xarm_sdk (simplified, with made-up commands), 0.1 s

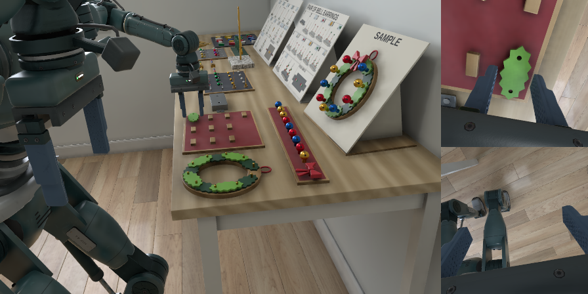R 281 -289 1044, 0 0 -100, 0 -100 0, 110. L 266 433 834, 0 1 -100, -99 -16 0, 42. Base. Camera 503 -670 1253, -13 89 -43, 99 11 -7
right.set_servo_cartesian([281.0, -288.7, 1044.2, -180.0, 0.0, 0.0])
right.set_gripper_position(850)
left.set_servo_cartesian([266.4, 433.4, 834.2, -179.9, 0.3, -80.5])
left.set_gripper_position(321)
base.move(0.0, 0.0, 0.0)

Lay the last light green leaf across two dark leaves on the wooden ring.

right.set_servo_cartesian([280.8, -288.6, 1044.1, -180.0, 0.0, 0.0])
left.set_servo_cartesian([266.3, 433.5, 829.3, -179.8, 0.3, -80.3])
base.move(-0.2, 0.0, 0.0)
